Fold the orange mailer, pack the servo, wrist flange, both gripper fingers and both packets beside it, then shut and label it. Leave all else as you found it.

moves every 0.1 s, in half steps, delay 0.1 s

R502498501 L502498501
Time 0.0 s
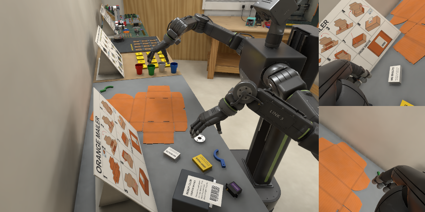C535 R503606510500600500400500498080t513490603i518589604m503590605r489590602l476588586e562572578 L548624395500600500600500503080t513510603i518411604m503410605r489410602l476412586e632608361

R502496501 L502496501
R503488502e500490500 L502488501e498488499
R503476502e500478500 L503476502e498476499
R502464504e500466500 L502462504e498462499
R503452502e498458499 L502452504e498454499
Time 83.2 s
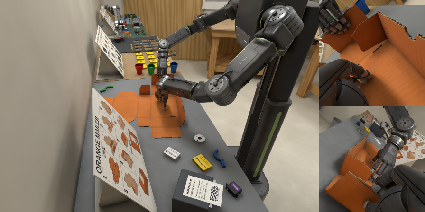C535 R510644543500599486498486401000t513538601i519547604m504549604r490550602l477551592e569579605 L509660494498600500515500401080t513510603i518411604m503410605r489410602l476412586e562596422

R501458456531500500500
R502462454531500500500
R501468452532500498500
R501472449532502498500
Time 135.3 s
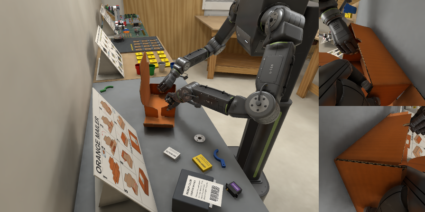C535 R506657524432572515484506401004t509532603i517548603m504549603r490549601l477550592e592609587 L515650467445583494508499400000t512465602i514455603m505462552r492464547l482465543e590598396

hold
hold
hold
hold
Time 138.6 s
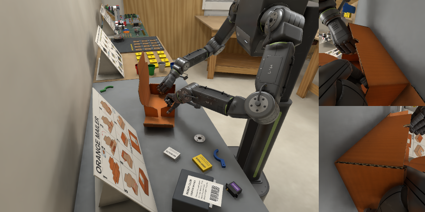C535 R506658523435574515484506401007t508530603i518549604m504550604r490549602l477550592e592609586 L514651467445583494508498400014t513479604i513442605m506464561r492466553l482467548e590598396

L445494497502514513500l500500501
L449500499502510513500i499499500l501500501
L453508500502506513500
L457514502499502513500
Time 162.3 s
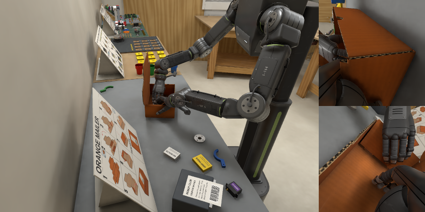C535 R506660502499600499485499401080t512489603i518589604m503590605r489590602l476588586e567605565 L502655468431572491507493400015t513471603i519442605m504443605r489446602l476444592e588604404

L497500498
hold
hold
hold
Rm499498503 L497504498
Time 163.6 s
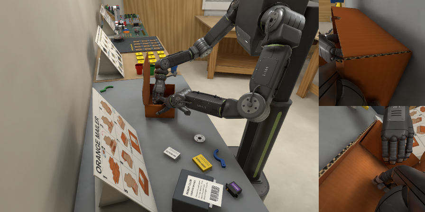C535 R506660502498600500485500401080t512489603i518589604m502589605r489590602l476588586e567605565 L502656467431572491506494400011t510470602i517446604m503446604r489448601l476444592e587603404

L498502496523522500500t506473486i500510496m501503498r500501500e456444461
Rm500499502 L497506493513512501500i500508497m500502499r500501500e466458475
Rm501499502 L497510498502500501500
L498514503492494502500t505474487i499510496m500504498r500501500
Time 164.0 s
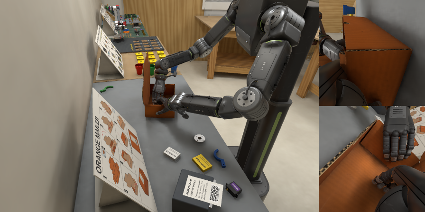C535 R506660502499600500485499401080t512489603i518589604m503591605r489590602l476588586e567605565 L501655468431572506497505400011t512471602i518448604m504448603r490449601l476444592e581595398

Rm501495503 L502514508489490503500t505476488
L501516510486488503500r500502499
Rm500495503 L499518509485486502500
L499520509485484502500r500501500
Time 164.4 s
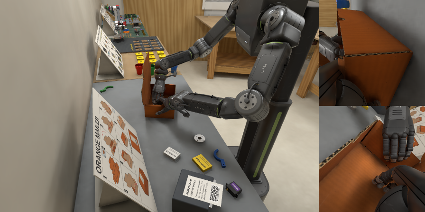C535 R506660502499600500485500401080t512489603i518589604m504590605r489590602l476588586e567605565 L501656467431572496503498400008t510469602i517449603m503448603r490449601l476444592e584600401

L499520509483484501500r500502500
Rm500497502 L499518509492492502500t506477489
L501514510503504502500
L501510510513512501500r500502500
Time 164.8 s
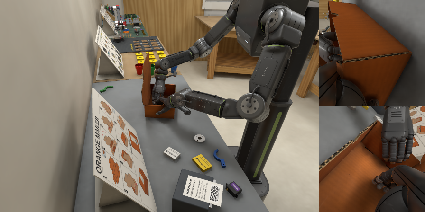C535 R506660501498600500485500401080t512489603i518589604m503588605r489590602l476588586e567605565 L501657466431571487510491401005t509466600i517450603m503448602r489448601l476444592e587604405

Rm500499502 L500506507518518501500r500501500
L501504505520518503500m500502500r500499500
L501502503518518501500t507474487i500505498m500501500r500497501e453444469
L500502500516516500500i500504498r500498500
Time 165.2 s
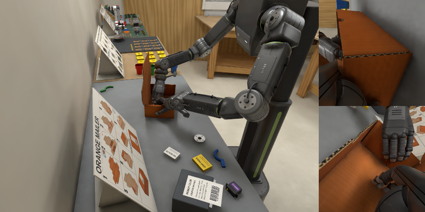C535 R506660502499600500485500401080t512489603i518589604m504590605r489590602l476588586e567605565 L501656467431572500500500400007t510471602i517452602m504451602r489449601l476444592e582598400

L497506501509508501500r500501500
L499510506499500502500
Rm499495503 L503512511491494504500t505475488i500505498r500502499
Rm500493503 L505514515489492503500t505473486i500510497m500506499r501504499l501505500
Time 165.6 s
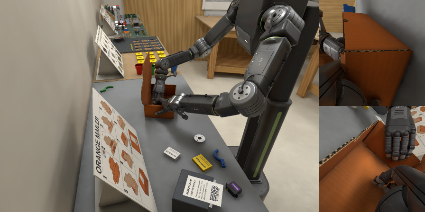C535 R506661503499600500485500401080t512489603i518589604m503593605r489590602l476588586e567605565 L501656467431573505497504400005t512468602i517451602m503450603r489448602l476444592e577591397

Rm500493503 L503516514487488502500
L503518511485486502500
Rm499496502 L501520510483484501500
L501520510483484501500
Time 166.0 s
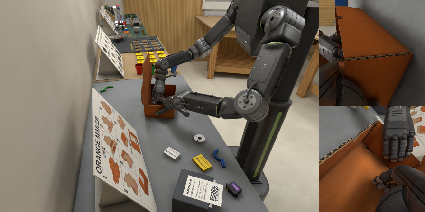C535 R506660502499600500485500401080t512489603i518589604m504589605r489590602l476588586e567605565 L501656467431572494505496400004t509469602i517453602m503452603r490450601l477449592e584599401

L499522509484484500500
Lr500503499
Rm501498503 L497522505490490501500t507474487
Rm501499503
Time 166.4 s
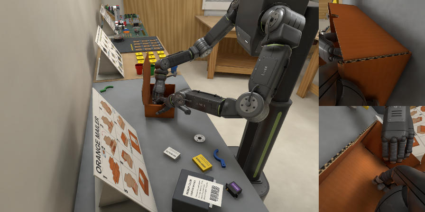C535 R506660502498600500485500401080t512489603i518589604m502588605r489590602l476588586e567605565 L502656467431571486510490401004t509467601i517451603m503449604r490449602l477449592e586603405

hold
Rm501500503
L498520508497496501500
Rm502500502 L497516505504504500500
Rm502501502 L497512505512510500500
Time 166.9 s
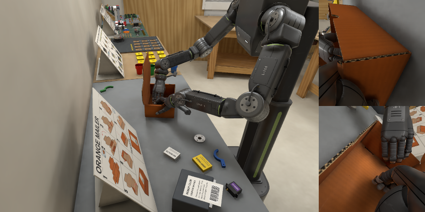C535 R506660502498600500485500401080t512489603i518589604m503588606r489590602l476588586e567605565 L502656467431571488508492401004t509467602i517451603m503450604r490449601l477449592e586603404

L498508503516514500500
Rm501501502 L498506503518516501500
Rm501501502 L498504499516516500500t507471485l500501499
L500504500516516500500t507470484i499507497r500501500e454446476
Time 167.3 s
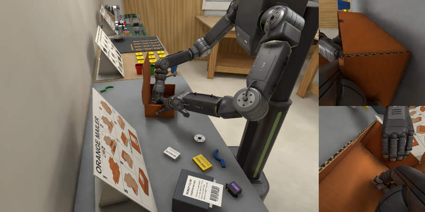C535 R505660502498600500485500401080t512489603i518589604m503589605r489590602l476588586e567605565 L501656468431572501500501400004t510470603i518454603m503452603r490451601l477449592e582597400

L500504500513514501500m500503499
Rm501501502 L500506504506508501500t505470484e496496500
L500510504498500503500t506471484i500508496m501504498r500503499e523528512
L502512508492494505500t506472485e543550522
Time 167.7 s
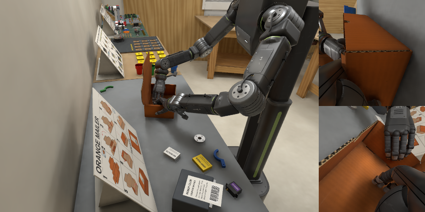C535 R506660503498600500485499401080t512489603i518589604m504592605r489590602l476588586e567605565 L501656467432573507496505400004t511469603i517453603m503452604r490451602l477450591e576590397

Rm501497502 L502514508489490503500
Rm500498502 L502516508486488503500
L500518507485486502500
L500520507485484502500
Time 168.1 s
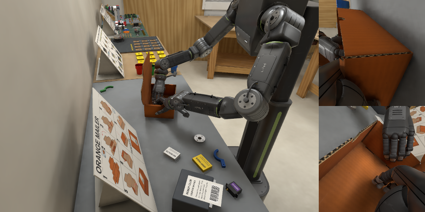C535 R506660502499600500485500401080t512489603i518589604m504589605r489590602l476588586e567605565 L501656467431572497502497400004t510469603i517453602m504452603r490451601l477450591e583598400

L500522507483482501500
L500522507484482500500
Rm500501501 Lr500503499
L498522508
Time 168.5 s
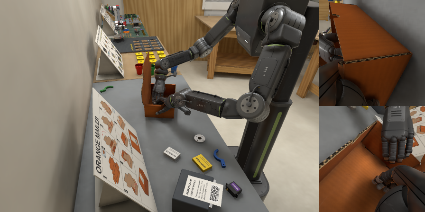C535 R506660502498600500485500401080t512489603i518589604m503588606r489590602l476588586e567605565 L501656467431571487509491401004t510466602i517451603m504449604r489449602l477449591e587603405

Rm500502501 L498522508
hold
Rm501502502
L498520508t506478489i500509497m500506498r501503499
Rm501503502 L498514508494494499500t506481492i500507498m500505499
L497508505496498500500t504488496i500505499m500503499r500502500l500500501
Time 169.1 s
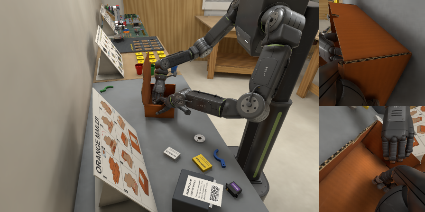C535 R506660502498600500485500401080t512489603i518589604m503589605r489590602l476588586e567605565 L501656467431571487509491401004t509466602i517450603m504449604r489448602l477449591e587604405

L497500505497500501500t501498499i500501500m500501500r500501500l500500501
L495494504500502500500t500500499i500499500m500499500r500499500l500499500
Rm500503502 L495488504502502501500t500500499m500498500r500498500l500498499
L495486504503504499500t500500499i500498500m500497500r500497500l500497499
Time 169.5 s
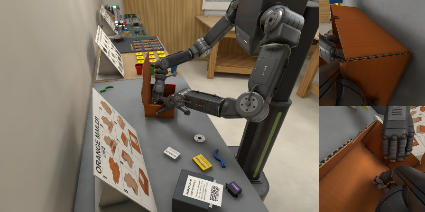C535 R505660502499600500485500401080t512489603i518589604m504590605r489590602l476588586e567605565 L501656467431571490506492400008t510469602i517449603m504448604r489448602l477449592e586602403

L497490501t500501500i500498500m500497500r500497500l500497500
Rm499502502 L498496499500500500500t500507500i500493500m500494500r500494500l500492500
Lt501509501i501491501m500495501l500492500
Lt502505502i501495501m500500501r500499500l500497500
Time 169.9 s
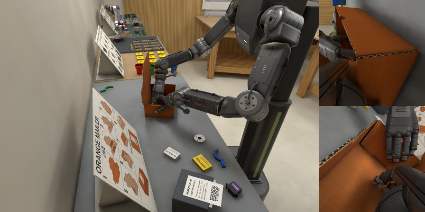C535 R505660503499600500485499401080t512489603i518589604m504591605r489590602l476588586e567605565 L501654468430571492504493400020t510475603i517442604m504443604r489443602l477442591e585601402

Lt501500501
Rm499501501 Li500501500
Rm498501501 Li500503500m500503500
Lm500503499
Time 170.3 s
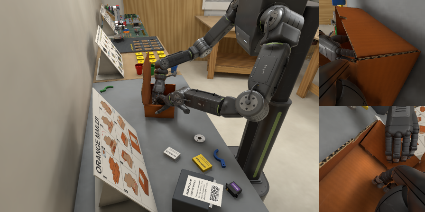C535 R505660503499600500485499401080t512489603i518589604m504591605r489590602l476588586e567605565 L501654468430571492505493400024t511477604i518439605m504442605r489443602l477441591e585601402

Rm498500502
Lt501498501i500502501m499501500r500502500l500503500
Li500504500m499500500
Lt501500500i500501500r500503500l500503500
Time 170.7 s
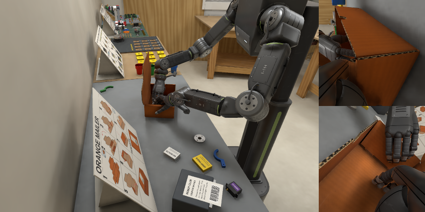C535 R506660502499600500485499401080t512489603i518589604m504590605r489590602l476588586e567605565 L501654468430571492505493400022t512476604i518441606m503443605r489444602l477443591e585601402

Lt501493498i500504499m500503499
Lt502489496i500506498m501504499
Lt502486496i500508498m501505499
Lt501488496i500507498
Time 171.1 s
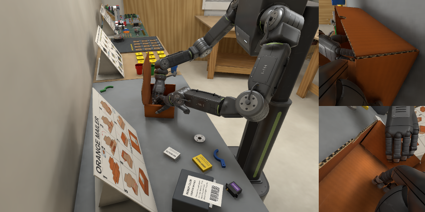C535 R506660502499600500485499401080t512489603i518589604m504590605r489590602l476588586e567605565 L501654468430571492505493400014t513471603i518444605m504445605r489446602l477445591e585601402

Lt501488496i500506499m500505499r500502500l500502500
Lt502483493i499509498m500507498r500503500l500503500
Lt503476488i499513496m500509496
Lt504475487r501504499
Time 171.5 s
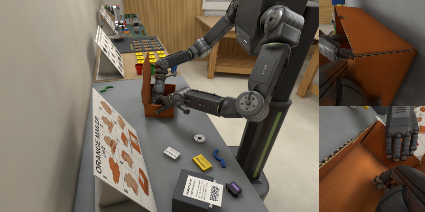C535 R505660502499600500485499401080t512489603i518589604m504589605r489590602l476588586e567605565 L501654467430571492505493400008t513468602i517448604m504448605r489448602l477447591e585601402

Lt504474486i500513495m500510496r501505499l500502500
hold
Rm498502502 Lt504474486l500502500
Lr500505498
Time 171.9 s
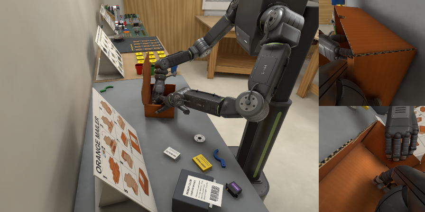C535 R505660502499600500485499401080t512489603i518589604m503589605r489590602l476588586e567605565 L501654467430571492505493400005t513467602i518450604m503449605r490449602l477450591e585601402

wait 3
L499506502
L499512502
L501518503
Rm498502502 L501524503
L498530503
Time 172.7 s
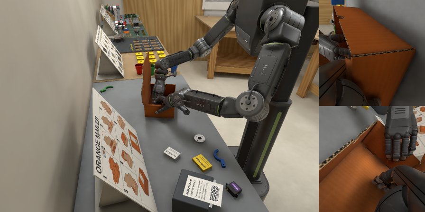C535 R506660502499600500485499401080t512489603i518589604m503590605r489590602l476588586e567605565 L501654467430571492505493400004t511467602i518451604m503450604r489450602l477450591e585601402

Rm499502502 L498534503i499512495
L498538503
Rm500502502 L497538501
Rm501502502 L497536501
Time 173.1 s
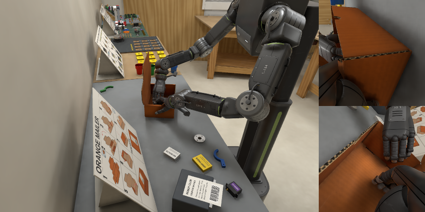C535 R506660502498600500485500401080t512489603i518589604m502590605r489590602l476588586e567605565 L501656467429570492505494400003t508468602i517452603m503451604r489450601l477450591e585601403

hold
Rm502502501
hold
Rm502501501
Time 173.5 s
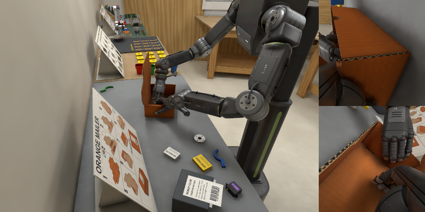C535 R506660502498600500485500401080t512489603i518589604m502590606r489590602l476588586e567605565 L501657467431572492505494400003t506468602i517452603m503451603r489451601l477450591e585601403

L496534500t509475488i500509497m500505498r501502500
Rm502501501 Lt509479491i500506498m500504499
L496536500t508482493i500504498m501503499r500501500
L495536501t508485495i500503499m501502500
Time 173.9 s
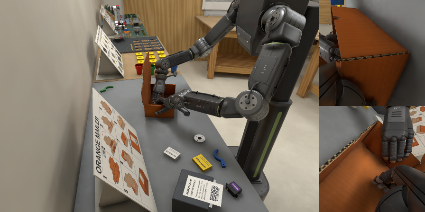C535 R506660502498600500485500401080t512489603i518589604m502590605r489590602l476588586e567605565 L501657467431572492505494400004t506468602i517452603m503451604r490450602l477450591e584601403

Lt508486496i500502500
Rm503500501 Lt508487496
Lt507488497i500501500
L494532499m500501499
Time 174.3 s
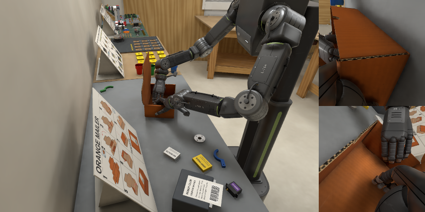C535 R506660502498600500485500401080t512489603i518589604m503590605r489590602l476588586e567605565 L501657468432573492504494400005t507470603i517452604m504451604r489451602l477450591e584601403

Rm503500502 Lt507489497
Lm500501500
L494530499
L494524499i500501500
Rm503499503 L494516499t504492498
L494508499t501497500i500501500m500501500r500501500
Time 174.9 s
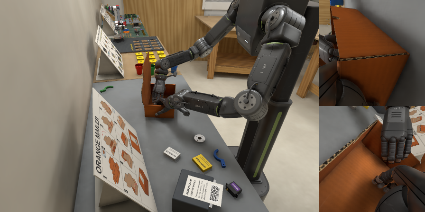C535 R506660502498600500485500401080t512489603i518589604m503590604r489590602l476588586e567605565 L501657467433573492504493400006t508470603i517451604m504451604r489451602l477450591e584601403

L496500500t500501500i500500499m500500499r500499500
L496492500t500501500i500499500m500499500l500499500
L495486501t500502500i500498500m500498500r500498500l500497500
Rm500500502 Lt500502500i500498500m500497500r500497500l500496500
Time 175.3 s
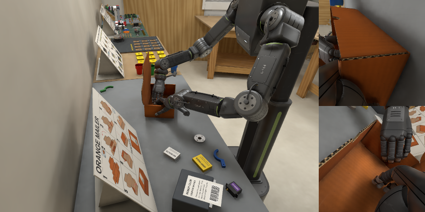C535 R505660502499600500485499401080t512489603i518589604m505590605r489590602l476588586e567605565 L501657467432573492504493400009t508472604i517450604m504450604r489449602l477450591e585601403

L497492501t500506500i500494500m500494500r500493500l500493500
Lt503508500i500493501m500494500l500492500
Rm499500502 Lt505508500r500495500
Lt505506501m500498501
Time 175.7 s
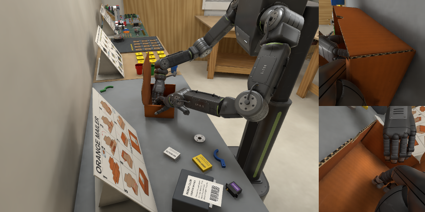C535 R505660502499600500485499401080t512489603i518589604m505590605r489590602l476588586e567605565 L501655467431571492504493400020t508477604i517445604m504444604r489443602l477442591e585601402

Lt504502501r500501500l500501500
Rm499500502 L498504499t501495501i500503501m500503501r500504500l500504500
L498506499t500496500m500505500r500505500l500505500
L498508499t499500500i500505500m500506500r500505500l500504500
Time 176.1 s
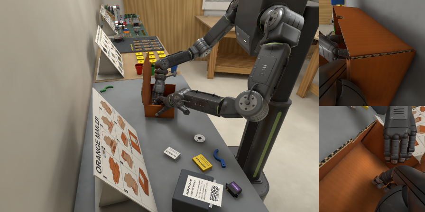C535 R505660502499600500485499401080t512489603i518589604m504590605r489590602l476588586e567605565 L501655467430571492505493400026t514481605i517443605m504443606r489443602l477441591e585601403

Rm499500502 L500508500t499498500i500503500m500501500r500505500l500505500
L498510499t500493499i500503499m500500499r500505500l500505500
L498510499t501488498i500504499m500501499r500503500
Rm499500502 L498512499t501490497i500504498
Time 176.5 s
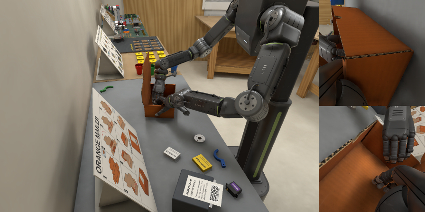C535 R505660502499600500485499401080t512489603i518589604m504590605r489590602l476588586e567605565 L501656467431571492504493400018t513477605i517447605m504447605r489449602l477448591e585601403

L498516499500500500500t501492498i500504499m500503500l500502500
Rm499500502 L498520499r500502499
L498522499
Rm499500502 L498526499
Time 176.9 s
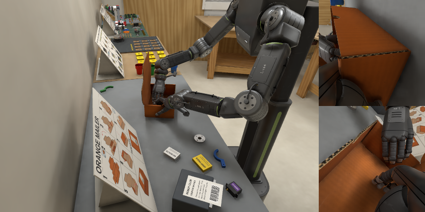C535 R506660502499600500485499401080t512489603i518589604m503590605r489590602l476588586e567605565 L501657467431572493504494400007t513470603i517451604m504449605r489450602l477450591e584601403

L498530499
L498532499496498502500
L497532501492494505500
L496532500490490505500
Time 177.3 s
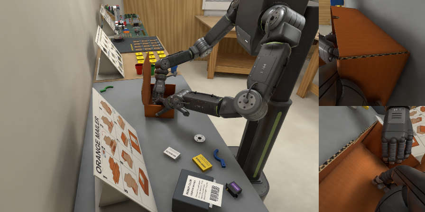C535 R506660502498600500485500401080t512489603i518589604m502590605r489590602l476588586e567605565 L501657468432573492504493400007t512471603i517451604m504450605r489450602l477451591e583600403

Rm501500502 L495530501489488507500
L496530502492492509500r501501500
L496530502498498511500i500503499m500501499r501501500
Rm501502501 L496530502502504508500
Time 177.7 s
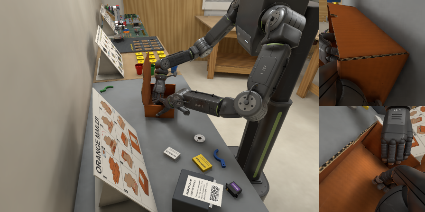C535 R506660502498600500485500401080t512489603i518589604m502589606r489590602l476588586e567605565 L501658467434574489506491401007t512469603i517450605m504449605r489449602l477450592e584602405

Rm501502501 L496530500505504510500
L494530499504502509500
Rm501501502 L495530497r500501500
L493530496500500512500
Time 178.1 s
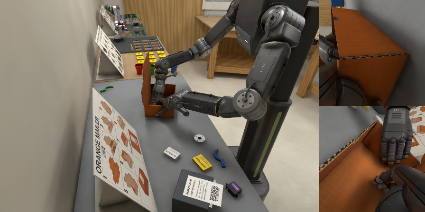C535 R506660502498600500485500401080t512489603i518589604m503591605r489590602l476588586e567605565 L501658468434575494503494400008t512472603i517452604m504450604r490450602l477451591e582599403

Rm502500502
Rm502499502 Lr500501500
hold
hold
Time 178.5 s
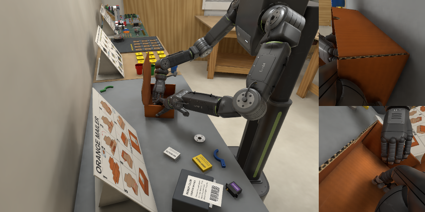C535 R506660503498600500485500401080t512489603i518589604m503591605r489590602l476588586e567605565 L501658468434574494503495400008t512472603i517452604m504450604r490451602l477451591e582599403

hold
L495520497
Rm502498502 L495512497498500511500t501493498i500502500r500501500
L495504497498498511500t500498500i500501500
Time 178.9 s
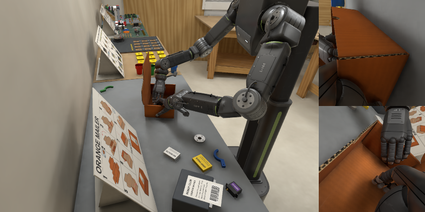C535 R506660503498600500485500401080t512489603i518589604m503591605r489590602l476588586e567605565 L501658468434574494503494400008t512472603i517452604m504450604r490451602l477451591e582599403

L495496497t500501500i500499500m500499500r500499500l500499500
L495490497t500502500m500498500l500498500
L498480499t500500499i500501500m500500501r500501500l499500500
L513460498t500501500i500500499m500499500r500500499l500499500
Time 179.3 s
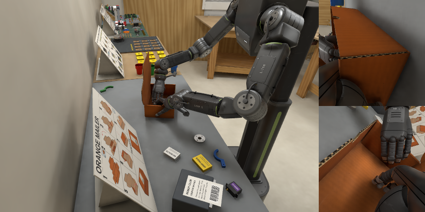C535 R505660502499600500485499401080t512489603i518589604m505590605r489590602l476588586e567605565 L501657467432573493504494400010t512473604i518451604m504449604r490450602l477450591e584600402

L529446499499498502500t500503501i500498500m500498500r500498499l500498500e533500480
Rm499499503 L538434495t500510501i500489500m500491500r500492499l500490500e536496475
R504518500 L541434494499500497500t500504501i500494501m500496501r500493500l500492500
R504492500 L535438489503500488500t501507501i500491501m500493501r500490501l500490500
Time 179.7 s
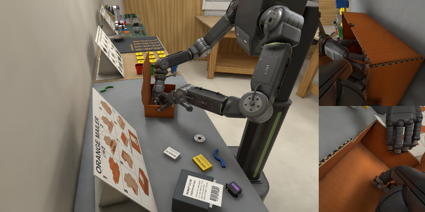C535 R505660502499600500485499401080t512489603i518589604m504590605r489590602l476588586e567605565 L505648467430571492504493400018t512476604i518447604m504445604r490447602l477446592e588600399

R503460502 L527444486506498475500t501502500i500497500m500498500r500496501l500496500
R502430501m500499501 L519454484509498466500t501507500i500493500m500493500r500492500l500493500
R503410502t500501500m500500499r500499500 L518464483510498461500t500501500i500499500m500499500r500499500l500499500
R509408508t500506502i500497501m500499498e478472536 L515472483512498458500t500505500i500495500m500495500r500495500l500495500
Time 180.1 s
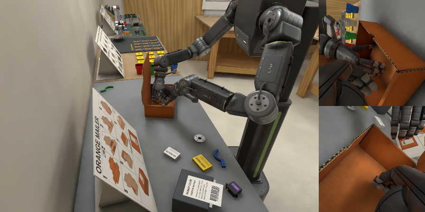C535 R505655502500600503485503401080t512489603i518589604m504589607r489590602l476588586e566604567 L510638465440580494505496400031t513482605i518439605m503439605r490438602l477437592e589595393

R512412519498502499500t500502501i500498501m500499498r500498500l500498501e477462554 L510476483512496458500t500502500i500498500m500498500r500499500l500498500
R525426548496504500500t500505501i500495501m500496499r500496500l500496502e500468577 L506478483512496458500t500506500i500494500m500494500r500494500l500495500
R538442577490506501500t500505500i500493500m500494499r500493500l500495503 L504480482512496458500t500502500i500498500m500498500r500498500l500498500
R551456597487508502500t500508500i500491500m500490500r500490500l500494503 L504480482512498458500t500504500i500496500m500496500r500496500l500496500
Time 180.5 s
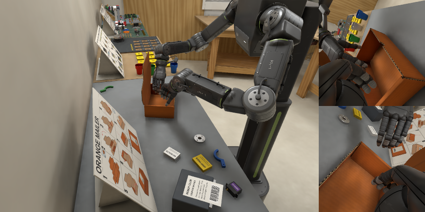C535 R507639505500600503484503401080t512493604i518585605m503587605r489587602l476585587e564599576 L513634462462592499506501400040t513487605i518434605m503435605r490434602l477432592e584589391

R555464606486510501500t500508500i500493499m500494500r500494500l501494503 L506480483511498460500t500502500i500498500m500498500r500498500l500498500
R556468609486510501500i500492499m500491500r500492500l501491503 L506480483511498460500t500503500i500497500m500497500r500497500l500497500
R553470602488508500500t500504499i500496500m500495500r500496500l500496502 L506482483510498461500m500498500
R537480570493506500500t500504498i500496500m500495500r500496500l500496501 L503488488508498472500t500502500
